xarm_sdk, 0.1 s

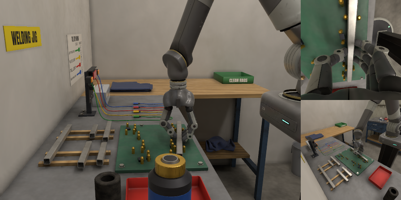R 392 -204 44, -5 0 -100, -99 15 5, 14, tips 0 -20 175, 30 17 178, 0 18 178, -30 18 177. Base. Camera 548 740 417, -5 -97 -25, -100 5 0
arm.set_servo_cartesian([392.5, -204.4, 44.0, 177.2, -0.2, -98.9])
arm.set_gripper_position(80)
arm.move_thumb(0.0, -20.0, 174.7)
arm.move_index(30.3, 17.2, 177.8)
arm.move_middle(0.0, 17.6, 177.6)
arm.move_ring(-30.3, 18.0, 177.3)
base.move(0.0, 0.0, 0.0)

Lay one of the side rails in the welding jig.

arm.set_servo_cartesian([392.3, -204.4, 43.6, 177.2, -0.2, -98.8])
arm.set_gripper_position(5)
arm.move_thumb(0.0, -21.0, 174.6)
arm.move_index(30.3, 16.2, 177.8)
arm.move_middle(0.0, 16.6, 177.6)
arm.move_ring(-30.3, 17.0, 177.3)
